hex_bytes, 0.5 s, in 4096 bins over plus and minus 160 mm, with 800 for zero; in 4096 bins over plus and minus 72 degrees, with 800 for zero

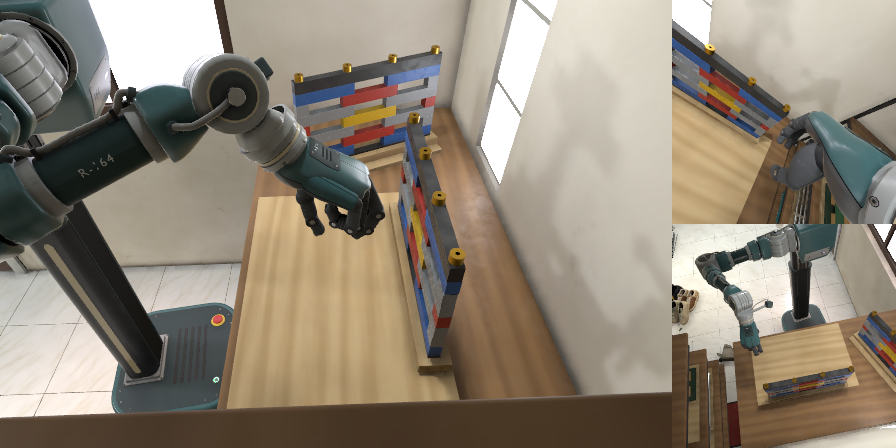R -6 385 394, 0 100 0, 100 0 2, 33, tips 15 23 124, 24 71 125, 6 71 125, -10 40 66, -21 40 59. Base. Camera 743, -1 70 72, 100 2 0

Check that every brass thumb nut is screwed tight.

done
